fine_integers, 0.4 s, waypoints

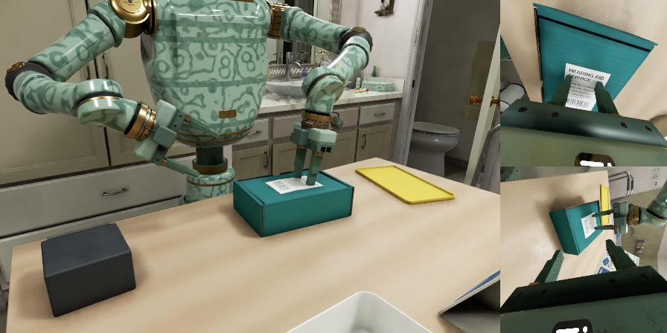R 441 -209 176, 9 84 -53, 4 53 85, 80. L 476 33 88, -1 -17 -98, 100 -9 0, 44. Base. Camera 1047 -460 372, -81 49 -33, 51 86 0
44085,-20910,17622,1297,26920,14963,7976,47647,3252,8845,22229,20385,-1908,4384,0,0,0

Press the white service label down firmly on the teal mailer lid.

44157,-21062,17699,1280,26944,14999,7976,47678,3342,8699,22267,20445,-2000,4417,0,-4,-4
